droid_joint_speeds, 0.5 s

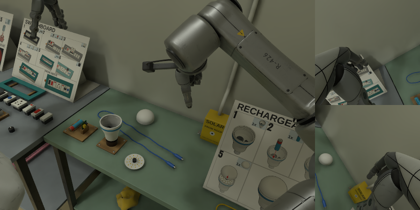R joints 101 66 -52 106 -101 93 -138, 566 -155 307, 18 -16 -97, 95 29 13, 40, tips 12 12 134, 16 90 136, 6 47 80, -11 44 71. L joints 96 79 -47 106 90 -98 50, 600 329 376, 0 0 -100, -100 0 0, 104, tips 9 10 133, 25 -112 135, 6 -113 135, -11 -113 131. Torso joints 526. Base. Camera 34 -251 651, 76 26 -59, 37 -92 8

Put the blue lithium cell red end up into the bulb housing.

[0.12, -0.48, -0.17, 0.27, -0.39, -0.06, 0.07, 0.82, 0.004, 0.025, 0.000, 0.000, -0.022, -0.001, 0.000, 0.000, 0.000, 0.000, 0.000, 0.000, 0.00, 0.00, 0.00, 0.00, 0.00, 0.00, 0.00, 0.00, 0.000, 0.000, 0.000, 0.000, 0.000, 0.000, 0.000, 0.000, 0.000, 0.000, 0.000, 0.000, 0.000, 0.000, 0.000, 0.000]
